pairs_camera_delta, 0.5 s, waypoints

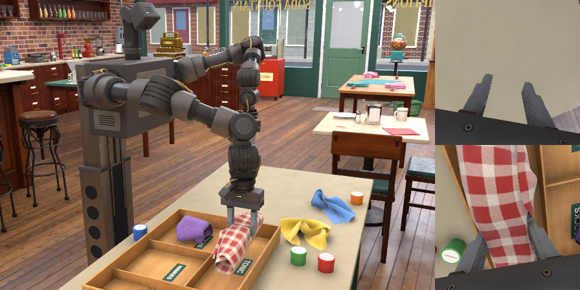R 69 235 1207, 0 96 27, -92 -10 37, 53. L 133 6 1812, 0 96 27, -37 -25 90, 43. Base. Camera 657, 0 -96 -26

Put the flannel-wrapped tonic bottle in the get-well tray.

R: position x=-2 y=+39 z=+12 rotation rx=+0.0 ry=+0.0 rz=+0.0 grip=-17 | L: position x=+0 y=+0 z=+0 | base forward=+0 left=+0 turn_left=+0.0
